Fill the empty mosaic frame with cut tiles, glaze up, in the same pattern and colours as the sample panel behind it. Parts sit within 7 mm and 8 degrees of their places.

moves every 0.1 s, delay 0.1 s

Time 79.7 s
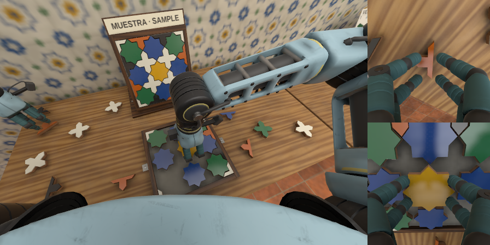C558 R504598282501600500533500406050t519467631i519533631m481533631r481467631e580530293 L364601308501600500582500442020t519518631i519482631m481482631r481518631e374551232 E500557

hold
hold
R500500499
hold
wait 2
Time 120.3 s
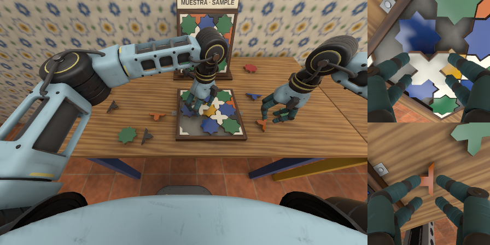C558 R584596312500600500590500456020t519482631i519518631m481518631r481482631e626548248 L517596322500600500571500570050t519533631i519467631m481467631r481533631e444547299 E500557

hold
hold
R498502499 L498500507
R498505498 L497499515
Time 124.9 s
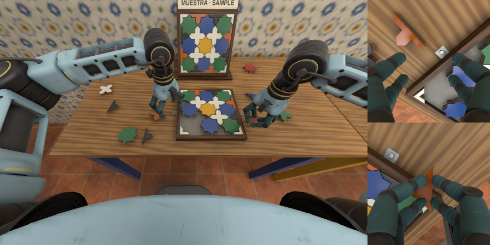C558 R564596306500600500558500418005t519490631i519511631m481510631r481489631e623546257 L484596320501600501572499569063t519539631i519461631m481461631r481539631e412548293 E500557

R454500486500529500500 L432500462499501501500
R454500487500528501500 L433501462499502501500
R457502487500527501500 L438504464
R461505488500525501500 L445510468
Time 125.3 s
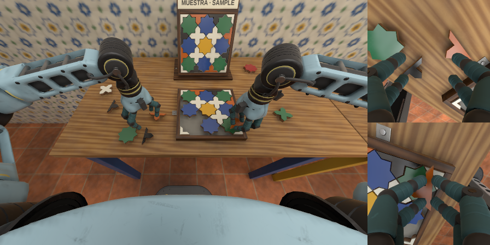C558 R550596302501600500529500404005t519490631i519511631m481510631r481489631e618543267 L463596308501600502573498568063t519539631i519461631m481461631r481539631e392549278 E500557

R470507491500521501500 L458516475498501501500
R479509493500516501500 L471518483
R488507496 L484514490
L493508495
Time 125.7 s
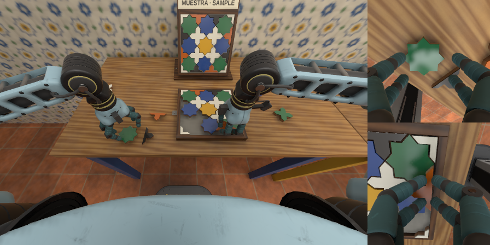C558 R539598299500600500505500400005t519490631i519511631m481510631r481489631e612542275 L448600300501600501574499567063t519539631i519461631m481461631r481539631e381551263 E500557

R498501498500502500500
hold
hold
hold
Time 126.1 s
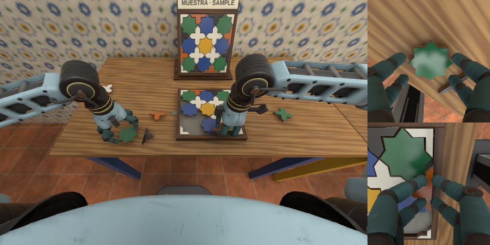C558 R537599298500600500500500400005t519490631i519511631m481510631r481489631e611542277 L446602299500600500574500567063t519539631i519461631m481461631r481539631e380552261 E500557

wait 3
R502500500 L501500500
L502500500
hold
L501500499
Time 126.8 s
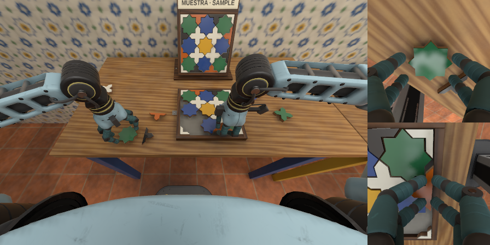C558 R538599298500600500500500400005t519490631i519511631m481510631r481489631e611542276 L446602299500600500574500567063t519539631i519461631m481461631r481539631e380552261 E500557

hold
hold
R501503499500498500500 L501506499
R501506499500497500500 L501511499
R502507499500497500500 L502514500
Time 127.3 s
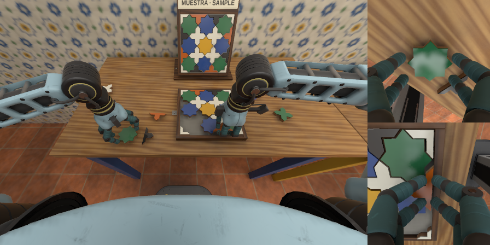C558 R538599299500600500501500400005t519490631i519511631m481510631r481489631e611542276 L447603299500600500574500567063t519539631i519461631m481461631r481539631e380552261 E500557

R501507499 L502513500
R501505499 L501511499
R500504498500499500500 L500508499
L500504499
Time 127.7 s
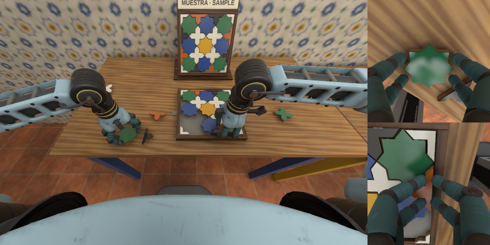C558 R538601299500600500503500400005t519490631i519511631m481510631r481489631e611543276 L447607299500600500574500567063t519539631i519461631m481461631r481539631e381554261 E500557

hold
hold
Rt500506497i500490495m500491496r500509496 Lt500495500i500505500m500505500r500495500
Rt500502499i500496499m500497499r500503499
Rt500499500i500501500m500501500r500499500 Lt500495500i500505500m500505500r500495500
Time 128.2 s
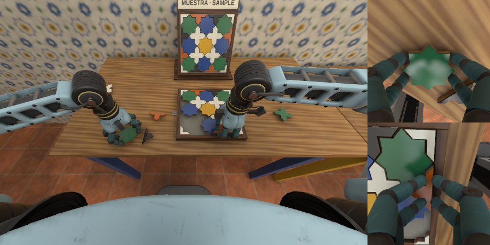C558 R538602298500600500504500400005t519490631i519511631m481510631r481489631e611543276 L447608299500600500574500567058t519537631i519462631m481463631r481537631e381554261 E500557

Rt500497500i500503500m500503500r500497500 Lt500495500i500505500m500505500r500495500
Rt500495500i500505500m500505500r500495500 Lt500495500i500505500m500505500r500495500
Rt500494500i500505500m500505500r500495500 Lt500498500i500503500m500503500r500497500
Rt500496500i500502500r500498500 Lt500496500i500509499m500508499r500492499
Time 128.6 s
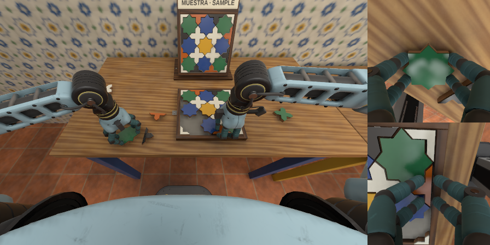C558 R538602298500600500504500400013t519486631i519515631m481514631r481485631e611543276 L447608299500600500574500567052t519533631i519465631m481466631r481534631e381554261 E500557

Rt500499500 Lt500492499i500514498m500514498r500487498
R501498499 L500498499i500515497m500515497r500486497
R501492499 L500492499t500492498m500514497
R502485500t500494500i500506500m500506500r500494500 L501483499500501500500i500513498
R511480500t500482500i500518500m500518500r500482500 L508474500500505501500m500513498
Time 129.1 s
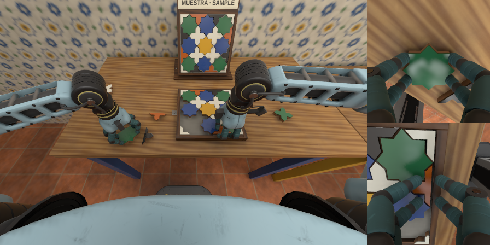C558 R538601298500600500504500400017t519483631i519517631m481517631r481483631e611543276 L447607299500600500574500567050t519533631i519467631m481467631r481533631e381554261 E500557

R522479502t500478500i500522500m500522500r500478500 L516469501499509502500
R536481503 L531472503498514503500e522487537
R545483504 L544478505498516503500
R551486504 L553486506498518503500
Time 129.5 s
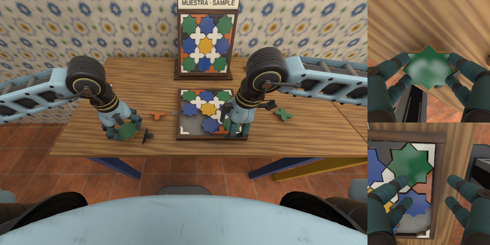C558 R544595299500600500504500400057t519463631i519536631m481536632r481464631e615542271 L451599300499600499579502561050t519533630i519467631m481467631r481533631e384551267 E500557

R553487505 L557493507498519503500
R553487505 L559497506498519503500
R553487505 L559499506499519503500
R553487505 L559499506499519503500
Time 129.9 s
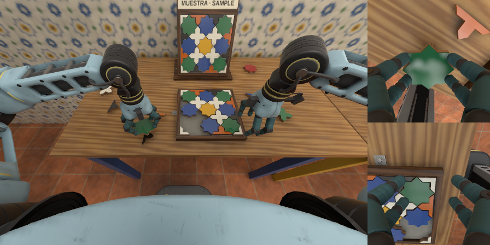C558 R560591301500600500504500400063t519460631i519539631m481539631r481461631e623545258 L468596302494600497590506544050t519533630i519467631m481467631r481533631e398549284 E500557

R553487504 L559499506499519503500
R552487505 L559500506500519503500
R552488505 L558500506500519503500
R549488504 L555501506500518503500
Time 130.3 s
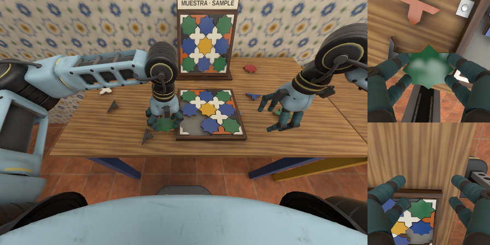C558 R577587303499600500504500400063t519460631i519539631m481539631r481461631e627547247 L487596304489599497597511524050t519533630i519467631m481467631r481533631e417548295 E500557

R545489504 L550502506500516503500e554487509
R536491503 L540504505500513502500e543483504
R527493502 L530505503501510501500
R516495501 L517503502501506500500
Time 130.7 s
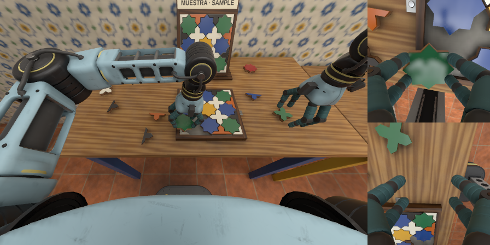C558 R592583304500600500504500400063t519460631i519539631m481539631r481461631e628549240 L503596306485599499599515505050t519533630i519467631m481467631r481533631e436545299 E500557

hold
hold
R500499499
L500500499
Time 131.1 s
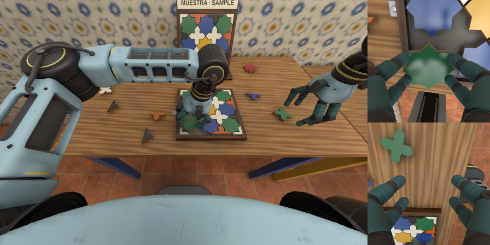C558 R596582305500600500504500400063t519460631i519539631m481539631r481461631e628549239 L508597307484599500599516500050t519533630i519467631m481467631r481533631e440543299 E500557

hold
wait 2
R498498499 L498499499
hold
hold
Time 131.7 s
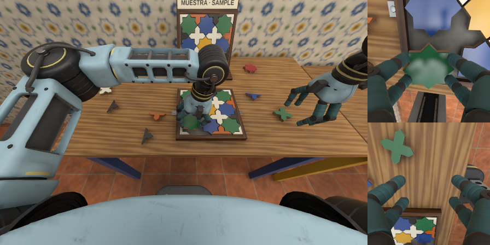C558 R596582305500600500504500400063t519460631i519539631m481539631r481461631e628549239 L508597307484599500599516500050t519533630i519467631m481467631r481533631e440543299 E500557

R498499499
hold
L499500499
hold
L499503499
L499508499500501499500
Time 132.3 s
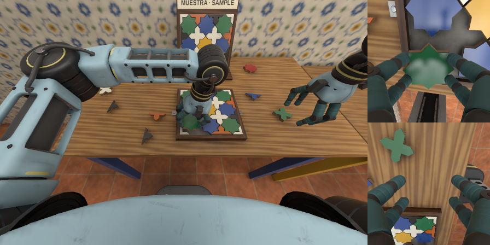C558 R596582305500600500504500400063t519460631i519539631m481539631r481461631e628549239 L508598307484599500599516500050t519533630i519467631m481467631r481533631e440543299 E500557

L499512500500501498500
L499513500
L498511500
L499508500
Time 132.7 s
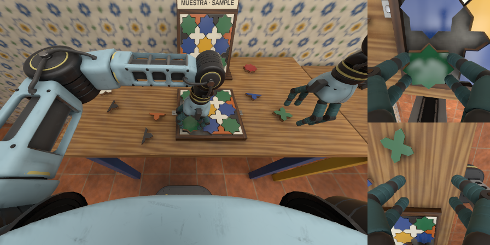C558 R596582305500600500504500400063t519460631i519539631m481539631r481461631e628549239 L508601307486599500599514499050t519533630i519467631m481467631r481533631e440545299 E500557

L499505499t500496500i500507499m500507499r500494499
Lt500501500i500501500m500501500r500501500
L499501499t500502500i500498500m500498500r500502500
Lt500504500i500496500m500496500r500504500
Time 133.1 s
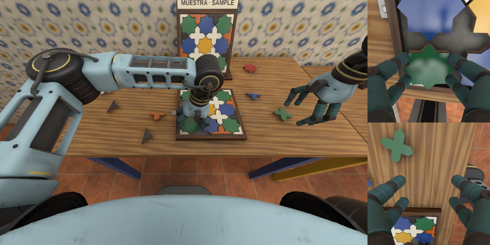C558 R596582305500600500504500400063t519460631i519539631m481539631r481461631e628549239 L508603307486599500599514500052t519534630i519466631m481466631r481534631e439546300 E500557

hold
Li500497500m500497500
hold
hold
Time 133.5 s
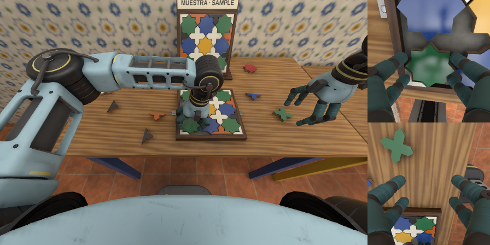C558 R596582305500600500504500400063t519460631i519539631m481539631r481461631e628549239 L508603307486599500599514500059t519537630i519462631m481462631r481537631e439546300 E500557

L499495499
L499488499
L494482498500500499500t500488501i500512500m500512500r500488501
L484480496500500498500
L472483493500501497500t500488500i500512500m500512500r500488500
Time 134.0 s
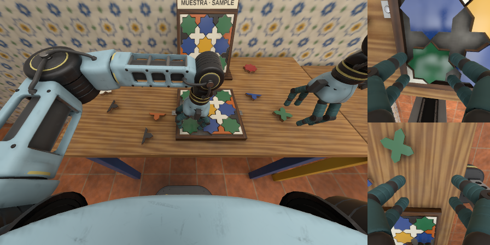C558 R596582305500600500504500400063t519460631i519539631m481539631r481461631e628549239 L508601307486599500599514500054t519534631i519464631m481464631r481535631e439545299 E500557

L461488491500502497500t500492500i500512500m500512500r500488500
L454493489500502497500i500506500m500506500r500494500
L451496488500502496500t500495500i500506500m500506500r500494500
L449498488499502496500t500497499i500505498m500505498r500495498
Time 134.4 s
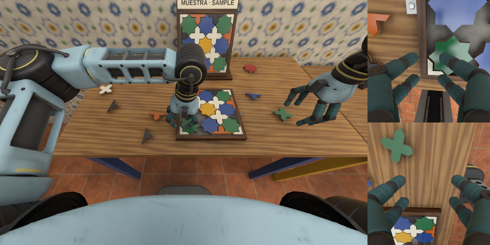C558 R596582305500600500504500400063t519460631i519539631m481539631r481461631e628549239 L497596305490599501599510498027t519521631i519478631m481478631r481521632e427543298 E500557

L449500488499502496500t500493498i500510497m500510497r500490497
L449501488499502497500t500499500i500501500m500501500r500499500
L449502488499502497500r500502501
L451505488499502497500
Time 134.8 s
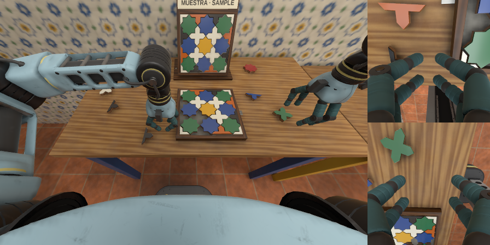C558 R596582305500600500504500400063t519460631i519539631m481539631r481461631e628549239 L482596302495600501600505496015t519516630i519485630m481485630r481514630e409545291 E500557

L455510489499502497500
L464514491499501497500
L475516494500501498500
L485514496
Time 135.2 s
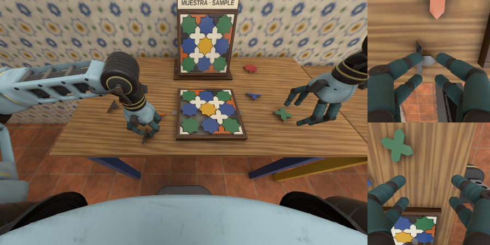C558 R596582305500600500504500400063t519460631i519539631m481539631r481461631e628549239 L468598299499600500600501494019t519518631i519482631m481482631r481518631e394548280 E500557

hold
L497504498
hold
L499501499
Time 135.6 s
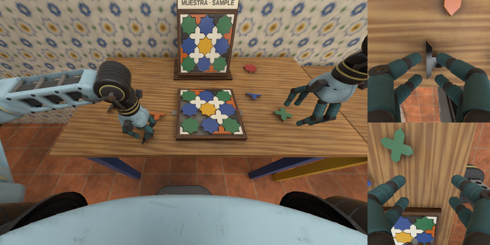C558 R596582305500600500504500400063t519460631i519539631m481539631r481461631e628549239 L464602298500600500600500493019t519518631i519482631m481482631r481518631e391550277 E500557

hold
hold
L500506499
L500511498
L500514498
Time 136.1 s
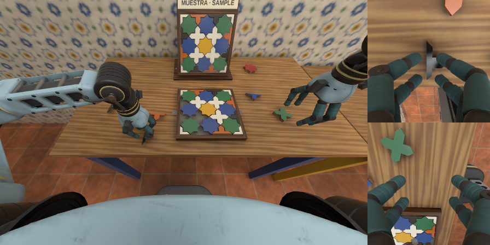C558 R596582305500600500504500400063t519460631i519539631m481539631r481461631e628549239 L464602298500600500600500493019t519518631i519482631m481482631r481518631e391550277 E500557

L500513498
L500510499
L500507499t500495500i500505500m500505500r500495500
L499504499
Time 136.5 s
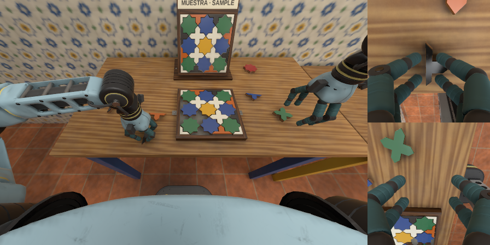C558 R596582305500600500504500400063t519460631i519539631m481539631r481461631e628549239 L464607298500600500600500493019t519518631i519482631m481482631r481518631e391552277 E500557

L499502499t500495500i500505500m500505500r500495500
Lt500495500i500505500m500505500r500495500
Lt500495500i500505500m500505500r500495500
Lt500499500i500501500m500501500r500495500
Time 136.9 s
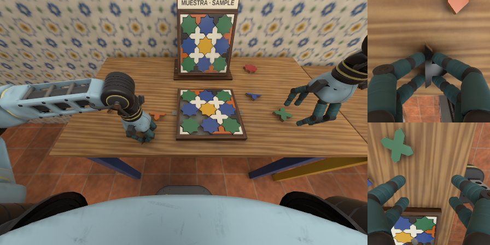C558 R596582305500600500504500400063t519460631i519539631m481539631r481461631e628549239 L464608298500600500600500493008t519512631i519487631m481487631r481512631e391553277 E500557

Lt500497499i500505498m500504498r500496498
Lt500494497i500510496m500510496r500491496
L499499500t500491496i500514494m500514494r500487494
L499492499
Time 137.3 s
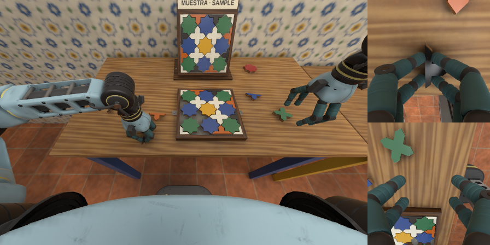C558 R596582305500600500504500400063t519460631i519539631m481539631r481461631e628549239 L464608298500600500600500493006t519511631i519488631m481488631r481511631e391553277 E500557

L501484499500498500500r500488494e501490501
L507475499500488499500
L517470499500477499500
L531472500500465500500
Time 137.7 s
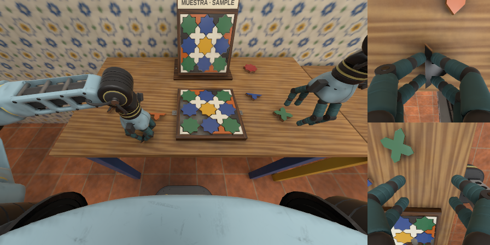C558 R596582305500600500504500400063t519460631i519539631m481539631r481461631e628549239 L465604298500600500600500497005t519510631i519489631m481489631r481510631e391550277 E500557

L544478500500457500500
L554487501500453500500
L558493500500451499500
L560497500500451499500
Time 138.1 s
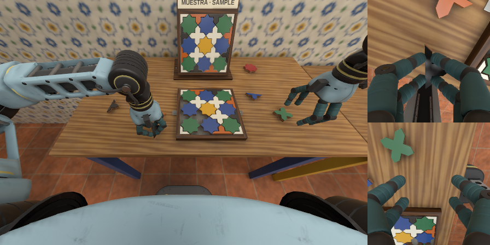C558 R596582305500600500504500400063t519460631i519539631m481539631r481461631e628549239 L477596298500600500592500538005t519510631i519489631m481489631r481510631e402546286 E500557

L560499499500451499500
L560500499500451499500e560491522
L560500500501451499500e559491517
L556502500501453499500e556492512
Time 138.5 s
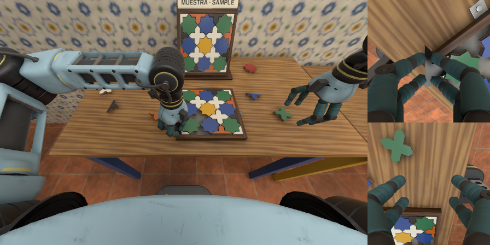C558 R596582305500600500504500400063t519460631i519539631m481539631r481461631e628549239 L496595298500600500560501580005t519510631i519489631m481489631r481510631e420543296 E500557

L551504500501457499500
L540507500501464499500
L529509499500473499500
L517508499500483499500
